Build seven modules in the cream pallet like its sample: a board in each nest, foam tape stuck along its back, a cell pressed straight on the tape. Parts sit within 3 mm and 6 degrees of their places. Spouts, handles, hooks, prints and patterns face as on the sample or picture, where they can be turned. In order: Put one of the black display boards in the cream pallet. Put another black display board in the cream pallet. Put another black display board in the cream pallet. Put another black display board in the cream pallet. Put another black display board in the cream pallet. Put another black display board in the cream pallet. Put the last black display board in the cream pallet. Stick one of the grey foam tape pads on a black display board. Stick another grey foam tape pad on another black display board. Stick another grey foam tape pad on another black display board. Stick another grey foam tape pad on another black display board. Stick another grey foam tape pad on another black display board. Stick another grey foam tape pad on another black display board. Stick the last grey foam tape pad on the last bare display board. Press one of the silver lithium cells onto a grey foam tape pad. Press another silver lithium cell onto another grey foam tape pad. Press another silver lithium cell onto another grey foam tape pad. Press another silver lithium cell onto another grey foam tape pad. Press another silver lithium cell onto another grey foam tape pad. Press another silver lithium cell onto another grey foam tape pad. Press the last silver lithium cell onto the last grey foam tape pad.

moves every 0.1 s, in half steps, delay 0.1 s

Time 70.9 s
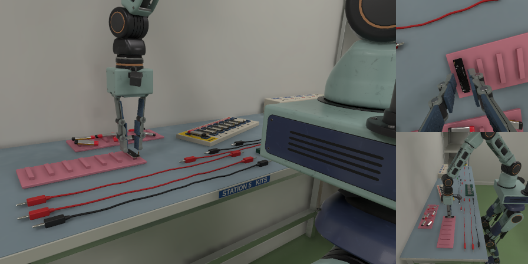C516 R460562436500600500419500441025e508426403

R500500500
hold
hold
hold
R499504501
R499508501
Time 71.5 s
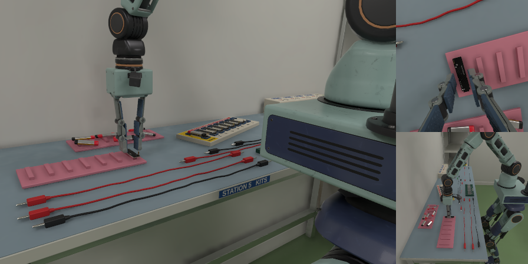C516 R460563436500600500419500441025e508426403

R500510500
R500510500
R500508500
R500506500
hold
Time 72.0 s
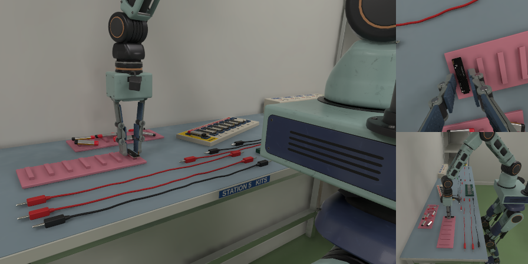C516 R460565436500600500419500441025e507427404

hold
R500500500500500500486
hold
hold
hold
